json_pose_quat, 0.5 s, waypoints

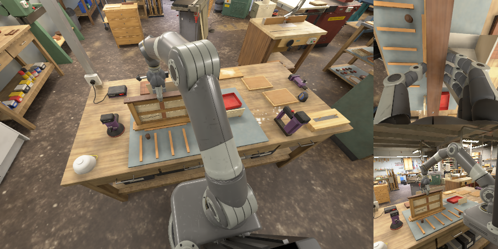R 686 179 272, 5 0 -100, 100 2 5, 38, tips 0 -32 175, 30 30 178, 0 30 178, -30 30 178. Base. Head -11 53. Camera 13 143 846, 59 -11 -80, -19 -98 0
{"arm": {"position": [0.686, 0.179, 0.272], "rotation": [0.016, 0.702, 0.712, 0.018], "gripper": 0.038, "thumb": [0.000, -0.032, 0.175], "index": [0.030, 0.030, 0.178], "middle": [0.000, 0.030, 0.178], "ring": [-0.030, 0.030, 0.178]}, "base": [0.000, 0.000, 0.000], "head": [-0.190, 0.930]}

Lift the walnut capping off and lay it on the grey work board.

{"arm": {"position": [0.633, 0.184, 0.299], "rotation": [0.016, 0.703, 0.711, 0.018], "gripper": 0.024, "thumb": [0.000, -0.008, 0.167], "index": [0.030, 0.017, 0.175], "middle": [0.000, 0.018, 0.175], "ring": [-0.030, 0.017, 0.175]}, "base": [0.000, 0.000, -0.001]}
